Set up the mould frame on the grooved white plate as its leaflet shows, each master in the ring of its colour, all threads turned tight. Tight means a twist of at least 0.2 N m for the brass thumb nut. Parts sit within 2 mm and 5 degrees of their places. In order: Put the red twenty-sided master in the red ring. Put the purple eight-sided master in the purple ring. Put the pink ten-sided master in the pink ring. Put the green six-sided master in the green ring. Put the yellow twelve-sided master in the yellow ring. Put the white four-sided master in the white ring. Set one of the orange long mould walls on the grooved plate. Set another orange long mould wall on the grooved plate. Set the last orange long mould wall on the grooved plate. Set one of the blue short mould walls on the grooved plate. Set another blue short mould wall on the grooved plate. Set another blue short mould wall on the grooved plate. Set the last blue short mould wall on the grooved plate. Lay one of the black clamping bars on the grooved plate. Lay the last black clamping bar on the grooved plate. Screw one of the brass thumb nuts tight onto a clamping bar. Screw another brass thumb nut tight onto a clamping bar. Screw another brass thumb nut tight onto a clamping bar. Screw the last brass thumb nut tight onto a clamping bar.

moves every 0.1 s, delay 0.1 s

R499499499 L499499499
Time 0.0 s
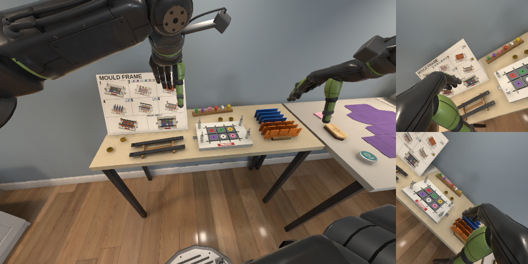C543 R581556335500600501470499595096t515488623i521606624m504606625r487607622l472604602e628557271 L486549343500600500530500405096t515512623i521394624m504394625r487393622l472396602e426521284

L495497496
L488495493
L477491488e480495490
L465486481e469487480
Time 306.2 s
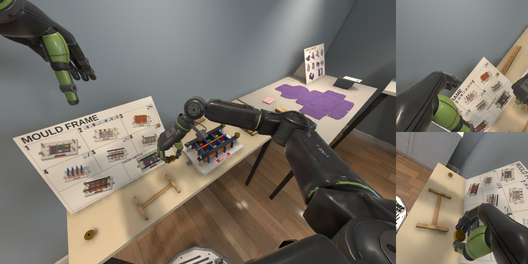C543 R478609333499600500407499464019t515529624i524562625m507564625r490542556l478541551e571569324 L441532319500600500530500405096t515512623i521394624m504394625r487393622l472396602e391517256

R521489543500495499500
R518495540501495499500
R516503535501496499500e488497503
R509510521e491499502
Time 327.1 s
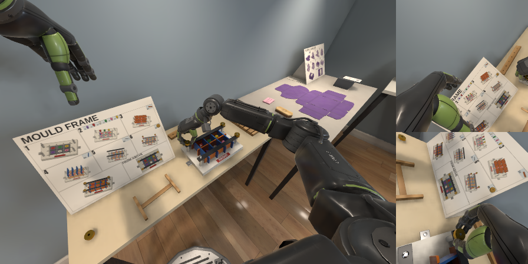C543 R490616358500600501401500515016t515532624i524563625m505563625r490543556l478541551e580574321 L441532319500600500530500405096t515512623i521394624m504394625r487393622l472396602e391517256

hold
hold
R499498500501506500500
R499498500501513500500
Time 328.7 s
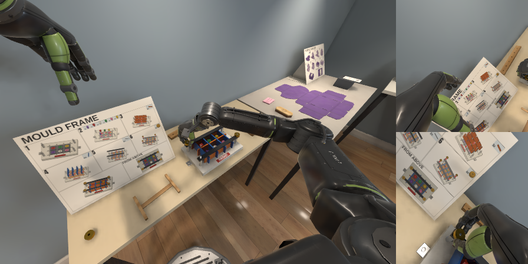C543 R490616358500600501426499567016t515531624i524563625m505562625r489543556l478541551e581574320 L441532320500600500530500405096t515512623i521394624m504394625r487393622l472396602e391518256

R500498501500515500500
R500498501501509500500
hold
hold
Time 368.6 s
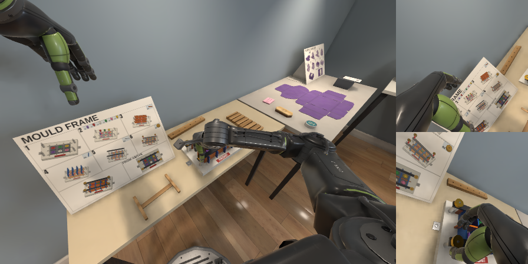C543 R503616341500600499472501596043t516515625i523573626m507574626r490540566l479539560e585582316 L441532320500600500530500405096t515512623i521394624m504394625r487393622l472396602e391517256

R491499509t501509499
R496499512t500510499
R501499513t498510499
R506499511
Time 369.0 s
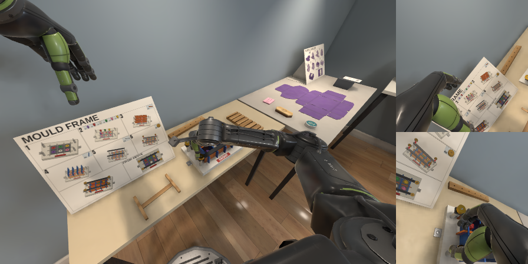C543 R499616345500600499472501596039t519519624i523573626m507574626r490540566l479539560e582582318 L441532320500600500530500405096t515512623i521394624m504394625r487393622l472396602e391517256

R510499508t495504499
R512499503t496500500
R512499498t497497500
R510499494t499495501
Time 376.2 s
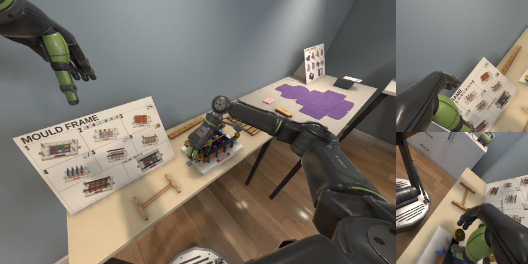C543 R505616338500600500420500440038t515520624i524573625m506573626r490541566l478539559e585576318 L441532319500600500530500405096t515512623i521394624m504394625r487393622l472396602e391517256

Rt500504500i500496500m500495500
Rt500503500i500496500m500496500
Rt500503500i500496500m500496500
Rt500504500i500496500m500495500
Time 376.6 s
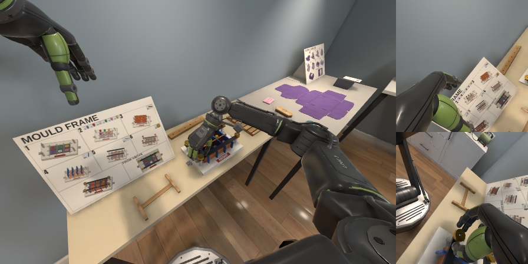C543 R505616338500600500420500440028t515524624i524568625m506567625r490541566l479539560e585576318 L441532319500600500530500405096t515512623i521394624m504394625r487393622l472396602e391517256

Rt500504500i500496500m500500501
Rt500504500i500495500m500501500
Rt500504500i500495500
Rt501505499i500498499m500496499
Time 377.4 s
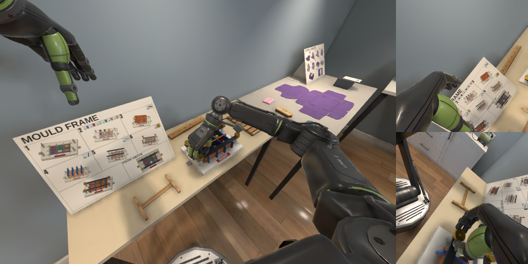C543 R505616338500600501419501441018t515530624i524563625m506563625r490541564l479539558e586576318 L441532319500600500530500405096t515512623i521394624m504394625r487393622l472396602e391517256

R500499500500518501500t504528488i497485495m500485493r500500497l501501498
R499499500500519501500t506528489l501501498
R499499500500519500500r499500497l500501498
R499499500501518500500t509528489m499485494l500500498e512495494
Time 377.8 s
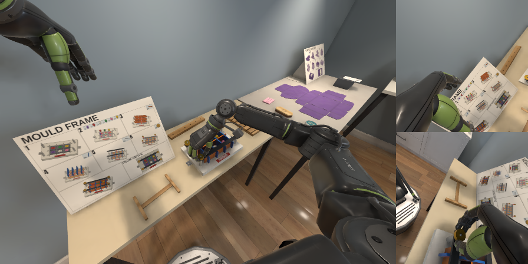C543 R505617338500600500407500463017t511531623i525562625m507563625r491541561l479540555e591576315 L441532320500600500530500405096t515512623i521394624m504394625r487393622l472396602e391517256

R500499500501518500500r500501497l500500498
R500499499500519500500
R500499499500519500500t511529489r500501498l500501498
R500499499500517500500
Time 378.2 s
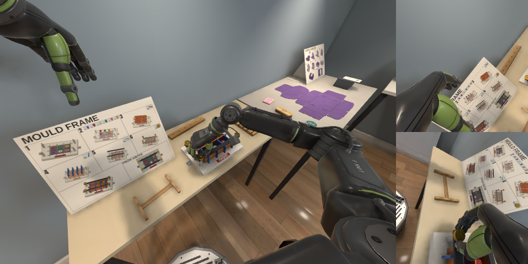C543 R505617338500600500401500490016t509531623i525561625m507563625r490541558l479541553e596575312 L441533320500600500530500405096t515512623i521394624m504394625r487393622l472396602e391518256

R500499499500511500500t515529488r499501498
hold
hold
R500499499501507500500
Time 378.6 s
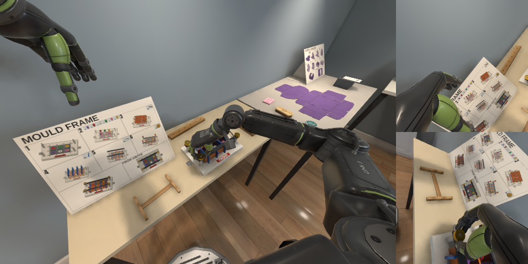C543 R504617338500600500400500506016t510531623i525561625m507563625r490542556l478542551e598574311 L441533320500600500530500405096t515512623i521394624m504394625r487393622l472396602e391518256

R500499499501513500500t515529488r500501500
R500499499500515500500
R500499499500516500500t516530487m498485493
R500499499500516500500
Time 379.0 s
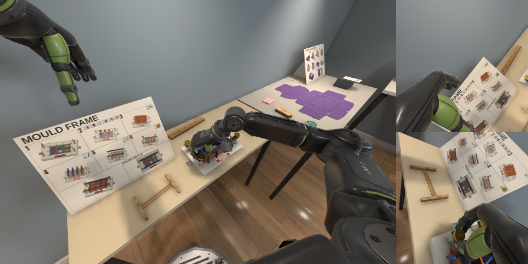C543 R504617338500600501402500520016t510531623i525561625m507563625r490543556l478542551e599574310 L441533320500600500530500405096t515512623i521394624m504394625r487393622l472396602e391518256

R500499499500515500500
R499499498500510500500t517529487i496484493m500487494
Ri495482493m500491496
hold
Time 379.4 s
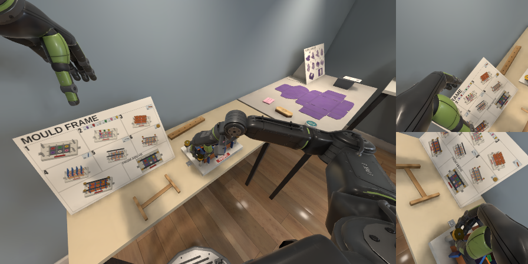C543 R505617338499600501408499539014t511532623i525563625m506559624r490543556l478542551e600575309 L441533319500600500530500405096t515512623i521394624m504394625r487393622l472396602e391518255

hold
R499498497500507500500
R499498497500513500500t518529487
R498498497500515500500e496499503
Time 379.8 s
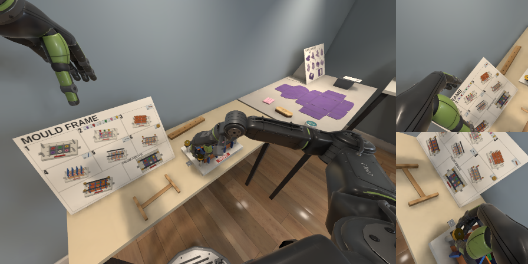C543 R505617338500600501410499543015t511532623i524564625m505559624r490543556l478542551e600575309 L441533319500600500530500405096t515512623i521394624m504394625r487393622l472396602e391518255

R498498497500516499500
R498498497500516500500
R496498494500514500500i498479492m500496498
R495498494500509500500m500501501
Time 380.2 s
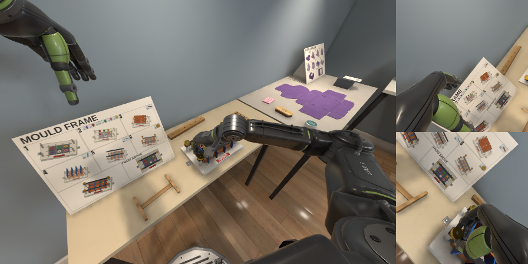C543 R505617339500600501422499563011t514533623i522564626m505553621r490543556l478542551e599575309 L441532319500600500530500405096t515512623i521394624m504394625r487393622l472396602e390517255

hold
Rt516527488i497478491
hold
Rt512521492i497483494
R494497494499499500500t505507498i498494498
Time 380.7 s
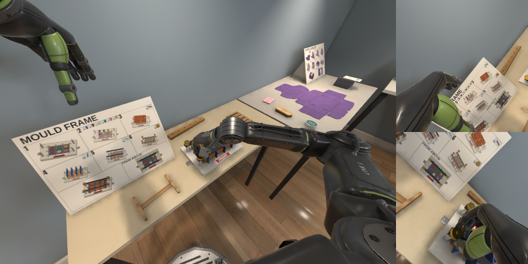C543 R505617339500600501428499569011t513533623i525564625m505554622r490543556l478542551e598575310 L440532319500600500530500405096t515512623i521394624m504394625r487393622l472396602e390517255

Rt500499500i499501500m500501500
R495497494499499500500t501497500i500503500m500503500
R496497495499496500500t502496500i500505500m500505500
R496498495499481500500t504489501i500511500m501517502r500499502l500499501
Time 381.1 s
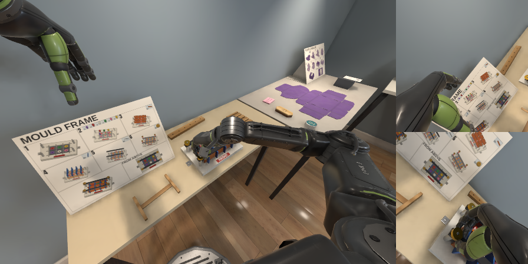C543 R505616339501600501428500569015t511530623i524566626m505555622r490543556l478542551e598575310 L440532319500600500530500405096t515512623i521394624m504394625r487393622l472396602e390517255

R496498495499464500500t503489501i500508500m501521503r500498506l501498505
R497498497499457500500t502493501i500503500m502521503r500499504l500499504
R499499500500456501500t501499500m501508501l500499502
R500499500500455501500t500501500m500499500r500500502l500500502
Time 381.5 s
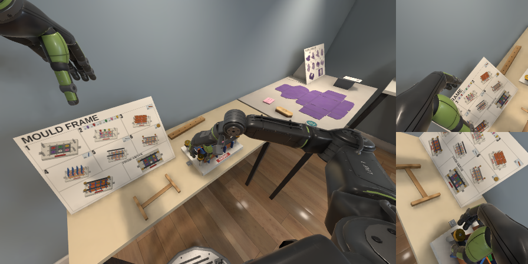C543 R505616338502600500405502532041t515520624i524575626m506576625r490541561l479540555e600573310 L441532319500600500530500405096t515512623i521394624m504394625r487393622l472396602e391517256

R500498500499455500500m500495500
R499498499499454500500m500496500r500500502
R499499499499455501500r500500502l500500502
R500499499500470501500r500500502
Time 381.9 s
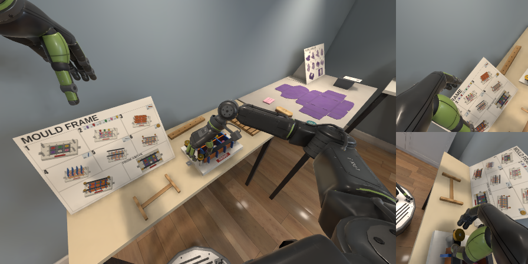C543 R505616338501600500407501464038t515520624i524574626m507574625r490541563l478540557e591575315 L441532320500600500530500405096t515512623i521394624m504394625r487393622l472396602e391517256

R500499499500488500500r500500502
Rl501500501
Rr500499501
R500499499501500500500r500499501
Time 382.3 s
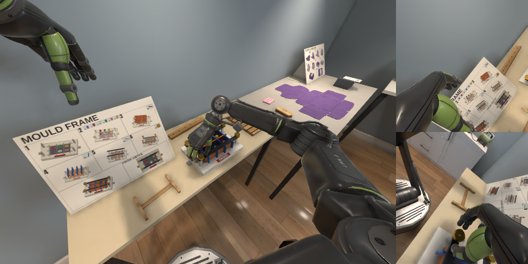C543 R505616338501600499420500441038t515520624i524574626m507574625r490541565l478540559e585576318 L441532319500600500530500405096t515512623i521394624m504394625r487393622l472396602e391517256

hold
Rt500503500i500496500m500497500
Rt500504500i500494500m500495500
R501500499t500504500i500494500
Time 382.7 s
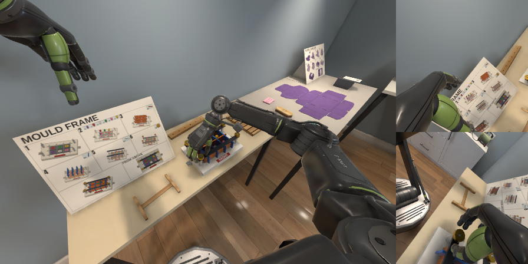C543 R505616338501600500420501440037t515521624i524573626m507573625r490540566l479540559e585575318 L441532319500600500530500405096t515512623i521394624m504394625r487393622l472396602e391517256

R501500499501500501500t500504500i500494500m500495500
Rt500504500i500494500m500495500
R500499499500500500500t500504500i500494500m500495500
Rt500504500i500498500m500495500
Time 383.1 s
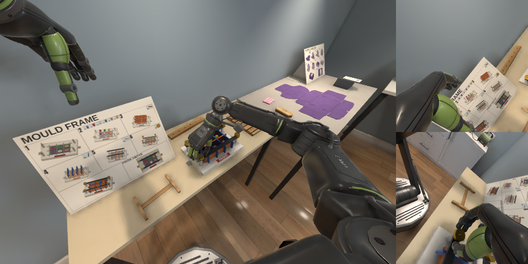C543 R505616338500600501420500440025t515526624i524565626m506566625r490540566l479540559e586576318 L441532319500600500530500405096t515512623i521394624m504394625r487393622l472396602e391517256

Rt500501500m500495500
Rt500503499i500495499m500499499
Rt501515496i499490497m499494497r500500498l500500499
Rt502523492i498487495m499491495r500500497l500500497
Rt502522493r500500497l501500497
R500499499500501500500i498487496m500491497r500500497
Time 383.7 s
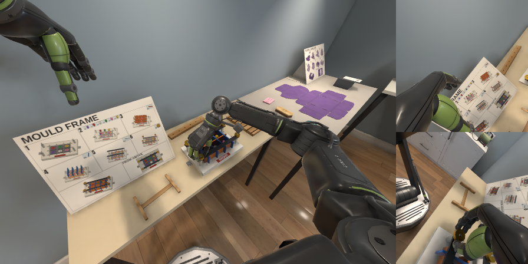C543 R505616338500600501420500440018t515529624i524562626m506563625r490540564l479540558e586576318 L441532319500600500530500405096t515512623i521394624m504394625r487393622l472396602e391517256

R500499499500506500500m500491497r500500497l501501498
R500499499500513500500l500500498
R500499499500518500500t504521493r500500497l500500498e514496494
R500499499501519500500i497488496l500500498
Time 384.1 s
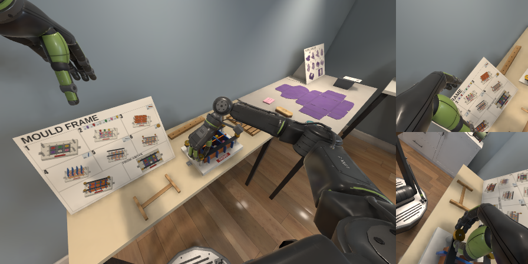C543 R505616338500600500414500449018t513529624i525561626m506563625r490540561l479540555e588576317 L441532319500600500530500405096t515512623i521394624m504394625r487393622l472396602e391517256

R500499499501518500500t506524492i496487495m499489495r500501497l500501498
R500499500500518501500t507527490i496486495m499486494l500501498
R500499501500512501500t506529488i497486494m499485493
R500499502501505500500m499484493r500501499l500501499
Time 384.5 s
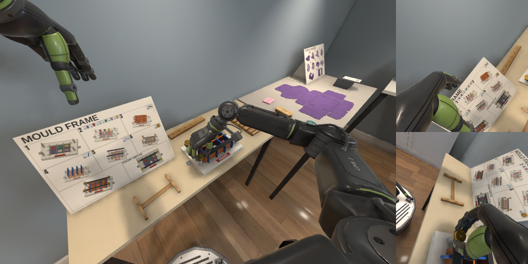C543 R505616338500600500403500474017t514530624i524559625m506563625r490541558l478541552e594574314 L441532320500600500530500405096t515512623i521394624m504394625r487393622l472396602e391517256

Ri498487495l500501499
Rr500501499
hold
R500499502500507500500
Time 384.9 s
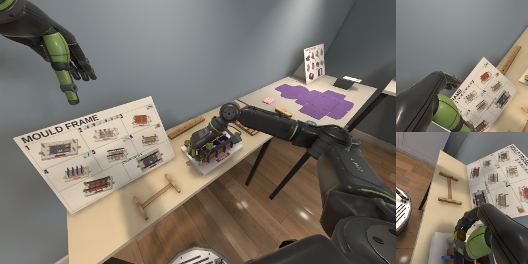C543 R505616338500600500402500478016t513530624i525559625m506564625r490542556l478542551e594574314 L441532320500600500530500405096t515512623i521394624m504394625r487393622l472396602e391518256

R500499502500514500500t507529488r499501499
R500499502501518500500
R500499502501519500500
R500499502501513500500t510529488m500483492r500501500
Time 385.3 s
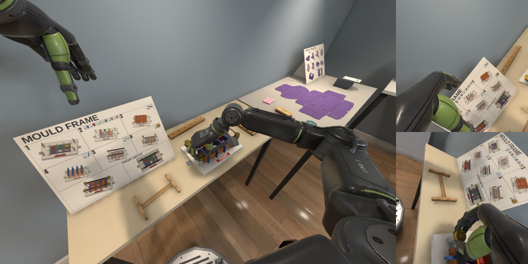C543 R505616338500600500400500498015t512531623i525558625m506564625r490542556l478542551e597574312 L441532320500600500530500405096t515512623i521394624m504394625r487393622l472396602e391517256

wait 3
Rt510524491i496488495m499485493
Rt504511497i498495498m499494497
Rt500499500i500501500m500501500
Rt500497500i500503500m500503500
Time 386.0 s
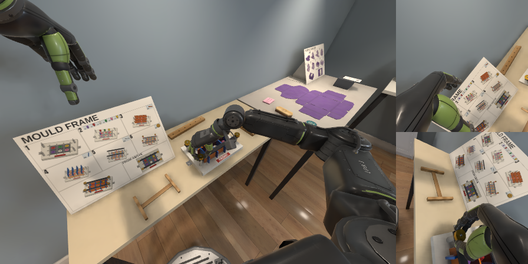C543 R505616338500600500400500505016t511530623i526559625m507564625r490543556l478542551e598573311 L441532320500600500530500405096t515512623i521394624m504394625r487393622l472396602e391517256

Rt500496500i500504500m500504500
Rt502487500i500515500m500514500r500498503l501498502
Rt503485500i498519499r500497504l500499503
Rt503490501r500498507l501498506
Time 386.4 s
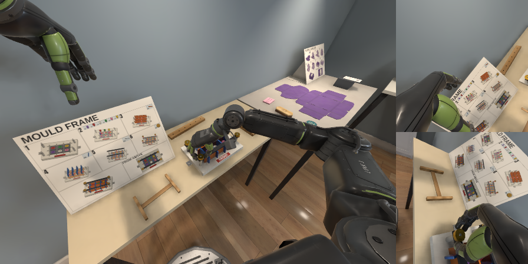C543 R505616338500600501400500506029t511524623i526566625m507571625r490543557l478541551e598573311 L441532320500600500530500405096t515512623i521394624m504394625r487393622l472396602e391517256

Ri498506500l500499504
Ri499500501r500499503
R500498499t501500500m499500500r500500502l500500502
R500493499r500500502
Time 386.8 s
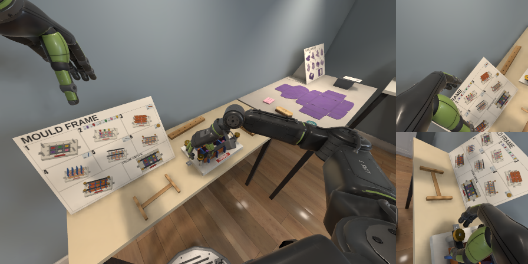C543 R505616338500600501400500506051t514514624i524581625m507580625r490540563l478539557e598573311 L441532320500600500530500405096t515512623i521394624m504394625r487393622l472396602e391517256

R500486499i500499500r500500502
R504475496l501500501
R511464492r500500501e509482497
R521462488l500500501
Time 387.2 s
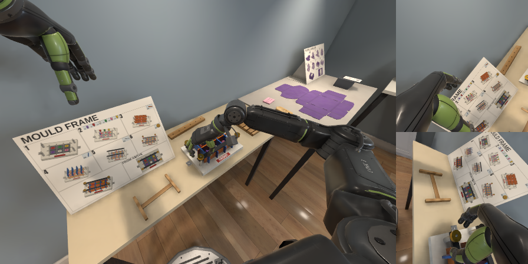C543 R505610337500600501400500506050t515514624i524579626m506580625r490540565l478539558e599571311 L441532320500600500530500405096t515512623i521394624m504394625r487393622l472396602e391517256

R530466483499501500500
R535470480
R536470479
R534471480
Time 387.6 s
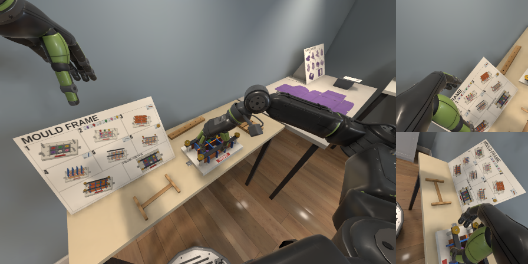C543 R517596331500600501400500507050t515514624i524579626m506580625r490540566l478539559e609564304 L441533319500600500530500405096t515512623i521394624m504394625r487393622l472396602e391518256

R532472482
R525478486
R516485490
R508493495
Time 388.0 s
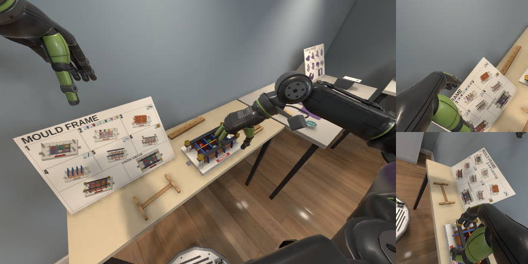C543 R531585324499600501400499507050t515514624i524579626m506580625r490540566l478539559e619558292 L441532320500600500530500405096t515512623i521394624m504394625r487393622l472396602e391518256

R502497498500500499500
hold
hold
hold
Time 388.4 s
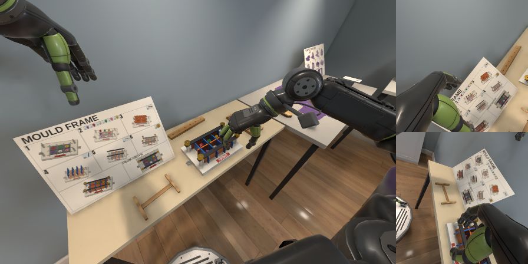C543 R533583322500600501400500507050t515514624i524579626m506580625r490540566l478539559e620558290 L440533320500600500530500405096t515512623i521394624m504394625r487393622l472396602e391518256

hold
hold
hold
hold
